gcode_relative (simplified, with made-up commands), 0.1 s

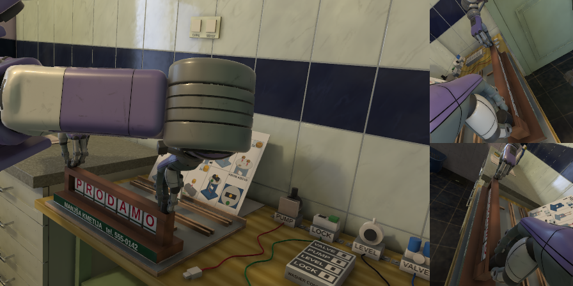R 426 -201 142, 0 -1 -100, 37 93 -1, 22, tips 15 28 124, 24 65 125, 6 65 125, -10 43 56. L 425 204 141, 1 0 -100, -15 99 0, 21, tips 16 -29 124, 23 -64 125, 7 -65 124, -10 -43 56. Base. Camera -95 -699 446, 79 58 -21, 61 -79 11

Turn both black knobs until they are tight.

T1 G91 G1 X-0.3 Y0.0 Z-1.2 A-0.5 B0.0 C-8.1 S6.4
T1 M100 (middle) 0.0 -1.0 0.0
T2 G91 G1 X0.3 Y0.4 Z0.0 A0.3 B-0.1 C-8.1 S6.4
